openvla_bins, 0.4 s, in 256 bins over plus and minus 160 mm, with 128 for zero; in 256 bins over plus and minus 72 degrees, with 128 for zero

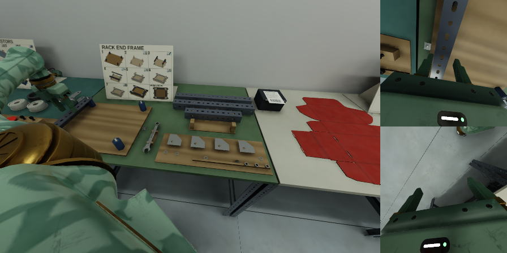R 487 329 16, 1 70 71, -74 -48 47, 110. L -571 -82 592, 0 70 72, 99 8 -8, 49. Base. Head 42 46. Camera 448, 0 -70 -72

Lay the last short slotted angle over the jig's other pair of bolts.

128 128 128 128 128 128 255 192 111 113 129 115 115 115 128 128 128 128 128
